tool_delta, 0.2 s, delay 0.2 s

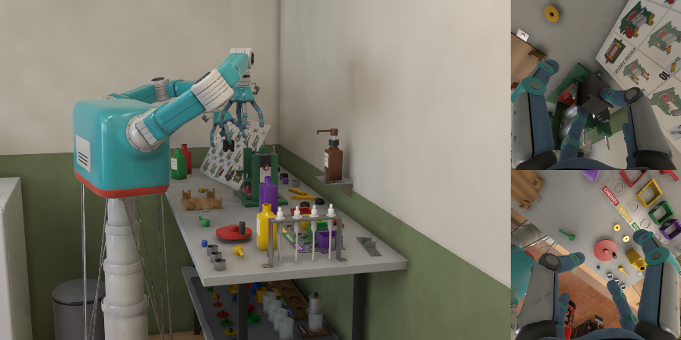R -45 299 2134, -1 100 -1, 22 -1 -98, 46, tips 0 -28 123, 66 0 123, 0 31 124, -66 0 123. L -110 436 2652, 26 96 -4, -20 9 98, 24, tips 0 17 122, 66 0 123, 0 -20 129, -66 0 123. Base. Camera 646, 0 21 98, 100 0 0

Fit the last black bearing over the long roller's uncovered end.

R500500500500500500499t500501500i500500500m500500500r500500500 L420436462505500501485t500490495i500500500m500517494r500500500 B500500500
